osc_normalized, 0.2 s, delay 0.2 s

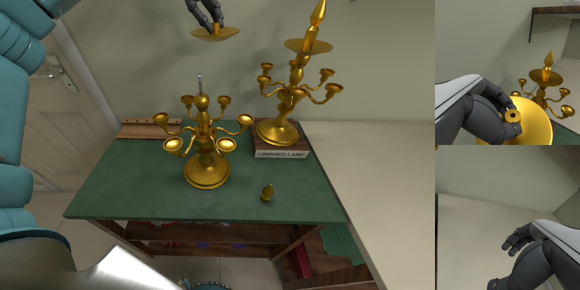R 455 -332 294, 6 12 -99, 91 -41 0, 52, tips 15 13 124, 24 80 125, 6 80 125. L 606 250 406, -11 -66 -74, -99 16 0, 17, tips 16 -30 124, 23 -63 126, 6 -62 125. Base. Camera 172 34 488, 63 30 -72, 43 -90 0

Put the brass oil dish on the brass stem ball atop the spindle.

[0.000, 0.000, 0.000, 0.000, 0.000, 0.000, -0.09, 0.000, 0.000, 0.000, 0.000, 0.000, 0.000, 0.000, 0.000, 0.000, -0.133, 0.024, 0.069, 0.001, -0.002, -0.053, 0.95, 0.000, 0.000, 0.000, 0.000, 0.000, 0.000, 0.000, 0.000, 0.000, 0.000, 0.000, 0.000]
